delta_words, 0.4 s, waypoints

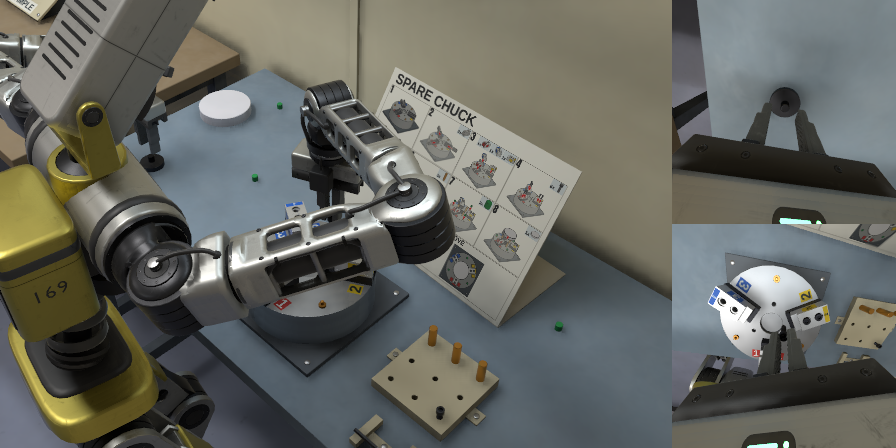R -14 834 931, 0 100 -1, 92 0 -39, 10. L -402 974 1313, -1 100 0, 70 1 -72, 34. Base. Camera 1032, 0 68 74, 100 1 0

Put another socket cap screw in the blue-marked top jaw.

R left 52 down 13 away 60 ccw 35 close 10 L right 0 tipaway 0 B500500500
